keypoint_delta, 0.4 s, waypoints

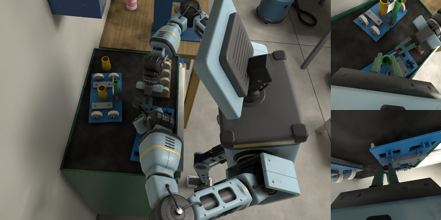R -15 974 621, -12 71 -70, 98 0 -17, 14. L -32 893 529, -33 78 53, 81 -5 58, 22. Base. Camera 1023, 6 84 54, 100 -7 0

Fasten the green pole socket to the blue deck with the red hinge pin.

R500501501514499497487499502 L501500515480510473516506499 B500500500
